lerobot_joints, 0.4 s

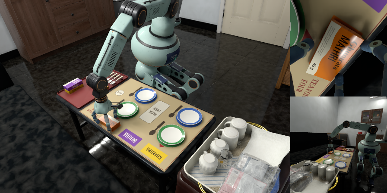R joints 79 71 65 20 43 -4, 68 -628 457, 0 -1 -100, 0 -100 1, 88, tips 0 -56 147, 43 26 147, -43 26 146. Torso joints 23. Base. Camera 798 -1058 1240, -56 56 -62, 75 66 -8
{"j1.pos": 79.4, "j2.pos": 70.8, "j3.pos": 64.5, "j4.pos": 20.1, "j5.pos": 43.3, "j6.pos": -4.0, "grip.pos": 62, "thumb_x.pos": 0.0, "thumb_y.pos": -55.9, "thumb_z.pos": 147.0, "index_x.pos": 43.3, "index_y.pos": 26.1, "index_z.pos": 146.7, "middle_x.pos": -42.8, "middle_y.pos": 26.3, "middle_z.pos": 146.3, "t1.pos": 23.3, "forward.pos": 0.0, "left.pos": 0.0, "turn_left.pos": 0.0}

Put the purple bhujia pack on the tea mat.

{"j1.pos": 80.0, "j2.pos": 68.5, "j3.pos": 66.6, "j4.pos": 20.1, "j5.pos": 43.6, "j6.pos": -5.1, "grip.pos": 68, "thumb_x.pos": 0.0, "thumb_y.pos": -57.0, "thumb_z.pos": 146.9, "index_x.pos": 49.0, "index_y.pos": 28.7, "index_z.pos": 146.4, "middle_x.pos": -48.5, "middle_y.pos": 28.8, "middle_z.pos": 146.4, "t1.pos": 23.3, "forward.pos": 0.1, "left.pos": 0.1, "turn_left.pos": 0.0}
